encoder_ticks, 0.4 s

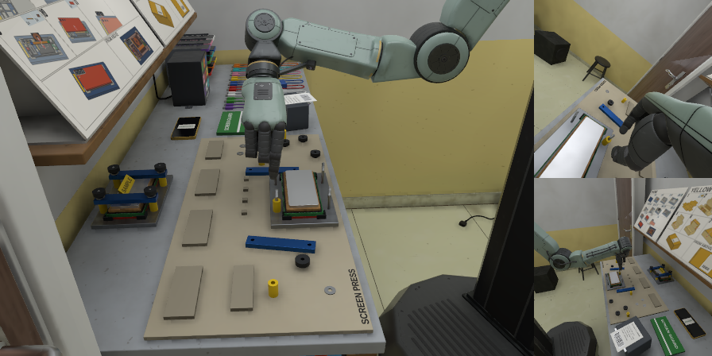R joints 24 23 80 42 -101 -82, 605 -83 111, 3 6 -100, 38 92 7, 14, tips 19 33 149, 20 80 151, 8 53 90, -13 48 79. Torso joints 731. Base. Camera 853 602 504, -28 -82 -50, -94 34 -3
2322,2314,2964,2525,895,1110,14,19,33,149,20,80,151,8,53,90,-13,48,79,731,0,0,2048

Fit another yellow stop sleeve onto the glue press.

2429,2300,2981,2516,926,1166,14,19,33,149,20,80,151,8,53,90,-13,48,79,731,0,0,2048
